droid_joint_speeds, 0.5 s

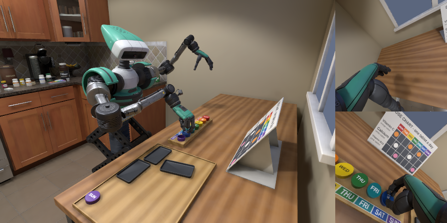R joints 82 42 -75 121 43 -93 80, 496 -84 56, 2 1 -100, 99 -14 2, 12, tips 15 34 123, 23 60 125, 6 62 124, -10 40 66, -22 39 59. L joints 124 85 -72 112 78 -104 45, 427 421 309, 1 0 -100, -91 -42 -1, 96, tips 15 12 123, 21 -106 124, 4 -106 125, -13 -107 122, -28 -104 102. Torso joints 210. Base. Camera 776 -893 464, -41 85 -34, 90 43 0

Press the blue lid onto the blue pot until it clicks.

[0.12, 0.01, 0.04, 0.04, 0.14, -0.08, -0.03, 0.66, -0.001, -0.011, 0.002, 0.002, 0.008, 0.002, 0.002, 0.005, 0.002, 0.000, 0.000, 0.000, 0.000, 0.000, 0.000, 0.01, 0.02, 0.01, 0.02, 0.01, -0.01, 0.00, 0.00, 0.000, 0.000, 0.000, 0.000, 0.000, 0.000, 0.000, 0.000, 0.000, 0.000, 0.000, 0.000, 0.000, 0.000, 0.000, -0.001, 0.000, 0.000, 0.000]
